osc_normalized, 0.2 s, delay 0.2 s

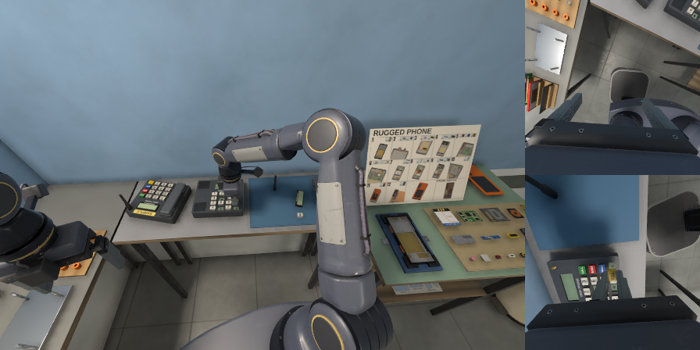R 521 -102 88, 0 0 -100, -95 30 0, 14. L 300 233 289, 0 0 -100, 0 -100 0, 110. Base. Camera 48 -27 702, 65 -25 -72, -35 -94 0

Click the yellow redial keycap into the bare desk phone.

[0.003, 0.000, -0.022, 0.000, 0.000, 0.000, 1.00, 0.000, 0.000, 0.000, 0.000, 0.000, 0.000, -1.00, 0.000, 0.000, 0.000]
